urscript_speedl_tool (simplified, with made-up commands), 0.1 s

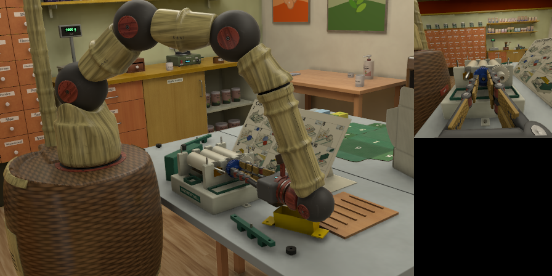R 67 442 1185, -55 0 83, 83 0 55, 21. Base. Camera 1254, -2 28 96, 100 6 0

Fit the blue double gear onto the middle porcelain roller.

speedl(in_tool([0.000, 0.000, 0.000, 0.00, 0.00, 0.00]), a=5)
rq_move(192)
set_base([0.000, 0.000, 0.00])
